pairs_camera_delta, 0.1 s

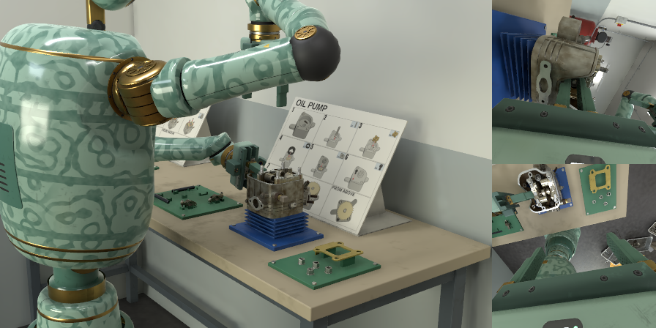R 37 -142 1499, -1 97 26, 58 21 -78, 110. L 50 40 1719, 57 38 -73, 11 -91 -39, 12. Base. Camera 606, 1 -97 -26

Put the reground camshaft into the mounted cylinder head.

R: position x=-1 y=+1 z=+4 rotation rx=+0.0 ry=+2.2 rz=+0.6 | L: position x=-2 y=-1 z=+3 grip=+1 | base forward=+0 left=+0 turn_left=+0.0
